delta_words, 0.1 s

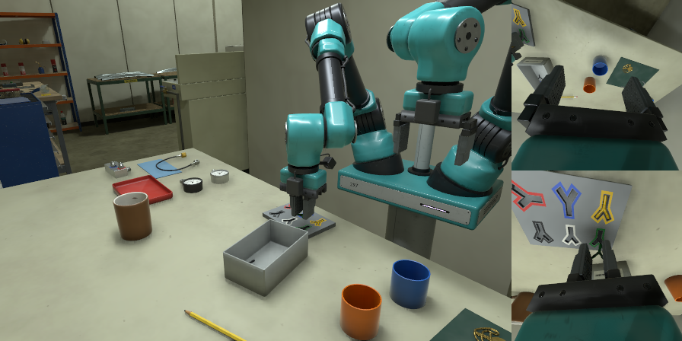R 99 378 740, 0 100 -1, 81 -1 -59, 20. L 302 190 590, 0 100 0, 69 0 -72, 94. Camera 435, -1 35 94, 100 3 0

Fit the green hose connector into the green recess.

R down 21 tipaway 0 close 2 L right 0
